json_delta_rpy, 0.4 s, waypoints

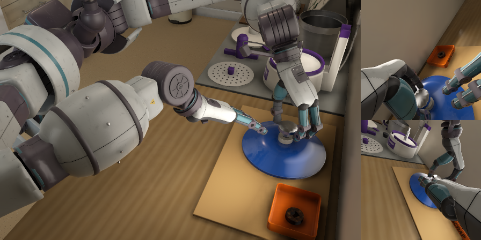R 616 -171 68, 1 0 -100, 77 64 0, 35, tips 73 128 92, 38 177 120, 6 190 126. L 781 -53 89, -1 0 -100, -80 59 1, 55, tips 21 -20 153, 30 -96 154, 6 -96 155. Base. Camera 786 -791 676, -29 71 -64, 93 38 -1

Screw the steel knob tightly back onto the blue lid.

{"right": {"position": {"x": 0.5, "y": -0.2, "z": -0.3}, "grip": 0.29, "thumb": {"thumb_x": -0.4, "thumb_y": -0.3, "thumb_z": 0.0}, "index": {"index_x": -0.7, "index_y": -0.6, "index_z": -0.6}, "middle": {"middle_x": -0.1, "middle_y": 0.2, "middle_z": -0.2}}, "left": {"position": {"x": 1.8, "y": -2.4, "z": 0.7}, "rotation": {"roll": -0.3, "pitch": -0.1, "yaw": 37.6}, "thumb": {"thumb_x": 0.2, "thumb_y": -0.2, "thumb_z": -0.1}, "index": {"index_x": 0.5, "index_y": -0.1, "index_z": 0.1}, "middle": {"middle_x": 0.0, "middle_y": -0.5, "middle_z": -0.3}}, "base": {"forward": 0.0, "left": -0.2, "turn_left": 0.0}}
